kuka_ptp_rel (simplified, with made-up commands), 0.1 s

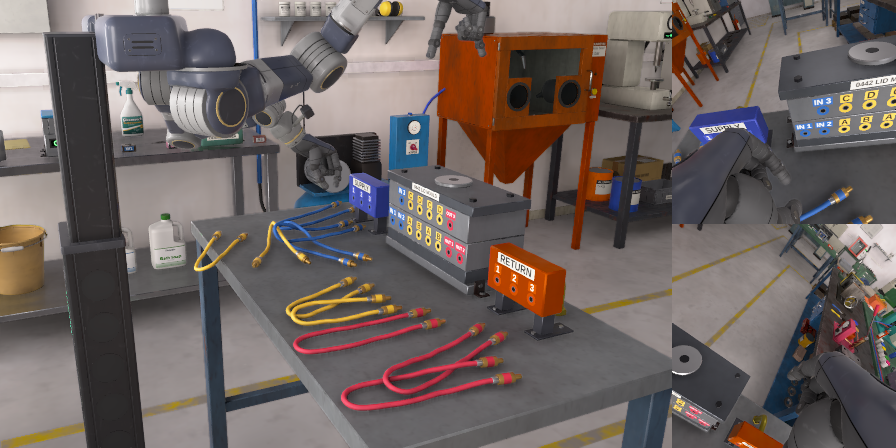R joints -28 103 41 69 -58 -109 -28, 578 -190 1372, 0 0 -100, 100 0 0, 72, tips 15 -12 123, 15 106 124, 6 43 74, -10 40 66, -21 39 60. L joints 67 60 -95 123 31 -73 83, 459 162 1037, 13 -37 -92, -94 -34 1, 9, tips 16 -30 123, 16 -63 124, 6 -43 73, -10 -40 65, -21 -39 58. Torso joints 679. Base. Camera -166 -1304 1445, 38 87 -31, 92 -40 0

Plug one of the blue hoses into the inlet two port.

R: PTP_REL {A1 -0.03, A2 -0.08, A3 0.02, A4 0.09, A5 0.01, A6 0.02, A7 -0.03}
R: GRIP(71.7)
L: PTP_REL {A1 0.08, A2 -3.67, A3 -3.11, A4 -2.67, A5 -5.09, A6 2.46, A7 2.39}
L: GRIP(18.9)
